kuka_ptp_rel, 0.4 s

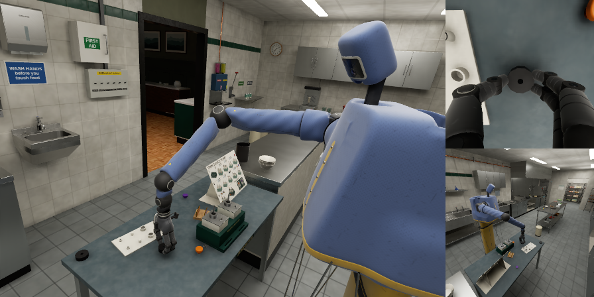R joints 89 11 -128 83 -52 2 10, 779 -11 36, 0 0 -100, -89 45 0, 44, tips 0 -34 176, 15 33 178, -15 33 178. Torso joints 910. Base. Camera 250 842 921, 28 -90 -34, -94 -32 8

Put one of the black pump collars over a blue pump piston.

PTP_REL {A1 4.60, A2 6.92, A3 -1.08, A4 8.45, A5 0.02, A6 -0.96, A7 -25.74}
GRIP(29.6)
SET_torso({t1 1.1})
SET_base({forward 0.0, left 0.0, turn_left 0.01})
